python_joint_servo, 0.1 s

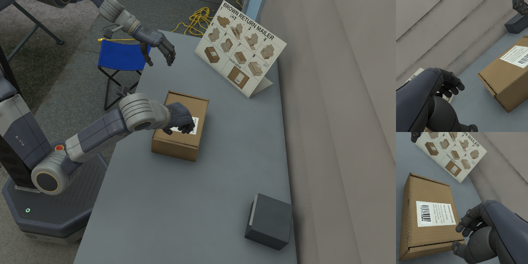R joints 26 50 -30 91 57 -92 -26, 550 -123 984, 10 13 -99, 60 78 16, 16, tips 15 32 124, 21 63 125, 4 63 125, -13 62 122, -28 65 109. L joints 78 65 -95 135 23 -60 52, 450 177 975, 42 -9 -90, -88 19 -43, 65, tips 15 -7 124, 21 -87 125, 4 -87 125, -12 -87 122, -27 -90 109. Torso joints 539. Base. Camera 584 -675 1663, 5 63 -77, 98 11 15
right.servo_j([0.459, 0.880, -0.519, 1.584, 0.991, -1.608, -0.450])
right.gripper.move(0.016)
right.move_thumb(0.015, 0.032, 0.124)
right.move_index(0.021, 0.063, 0.125)
right.move_middle(0.004, 0.063, 0.125)
right.move_ring(-0.013, 0.062, 0.122)
right.move_little(-0.028, 0.065, 0.109)
left.servo_j([1.359, 1.143, -1.663, 2.364, 0.402, -1.040, 0.900])
left.gripper.move(0.065)
left.move_thumb(0.015, -0.007, 0.124)
left.move_index(0.021, -0.087, 0.125)
left.move_middle(0.004, -0.087, 0.125)
left.move_ring(-0.012, -0.087, 0.122)
left.move_little(-0.027, -0.090, 0.109)
torso.move(0.539)
base.move(0.000, 0.000, 0.000)

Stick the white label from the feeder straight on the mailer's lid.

right.servo_j([0.337, 0.935, -0.559, 1.442, 0.975, -1.550, -0.476])
right.gripper.move(0.009)
right.move_thumb(0.015, 0.037, 0.122)
right.move_index(0.021, 0.059, 0.124)
right.move_middle(0.004, 0.060, 0.125)
right.move_ring(-0.013, 0.061, 0.122)
right.move_little(-0.028, 0.063, 0.109)
left.servo_j([1.361, 1.143, -1.664, 2.365, 0.403, -1.039, 0.899])
left.move_middle(0.004, -0.087, 0.126)
